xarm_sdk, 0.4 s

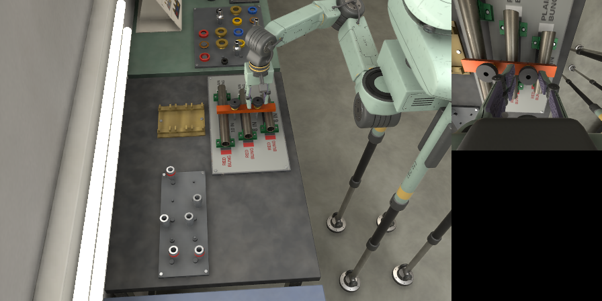R 555 -163 98, -1 -1 -100, -100 -6 1, 44. Base. Camera 717 838 1165, -3 -60 -80, -100 6 -1
arm.set_servo_cartesian([555.3, -162.7, 98.3, 179.5, -0.3, -86.5])
arm.set_gripper_position(313)
base.move(0.0, 0.0, 0.0)

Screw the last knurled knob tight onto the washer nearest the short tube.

arm.set_servo_cartesian([555.0, -162.8, 98.6, 179.6, 0.1, -37.1])
base.move(0.1, -0.1, 0.0)
